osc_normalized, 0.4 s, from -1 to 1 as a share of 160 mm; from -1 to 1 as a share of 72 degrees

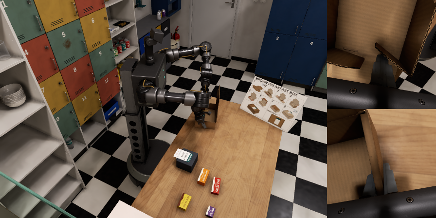R 491 -105 25, 40 0 -91, 1 -100 1, 9. L 459 124 55, 0 -17 -98, -100 -1 0, 0. Base. Camera 474 -1444 1305, -18 75 -64, 98 20 -3

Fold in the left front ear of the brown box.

[0.000, 0.000, 0.000, 0.000, 0.000, 0.000, 0.92, 0.044, 0.396, 0.046, -0.082, 0.100, 0.314, 1.00, 0.000, 0.000, 0.000]
